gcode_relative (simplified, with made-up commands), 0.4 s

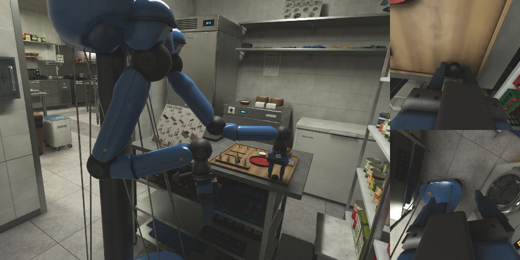R 268 -215 918, 15 0 -99, 8 -100 1, 94. L 631 157 884, 0 0 -100, 85 -53 0, 44. Base. Camera 220 -879 1383, -1 96 -26, 100 2 5

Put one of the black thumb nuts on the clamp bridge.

T2 G91 G1 X0.2 Y-0.2 Z0.5 A0.0 B-0.2 C-0.2 S0.0
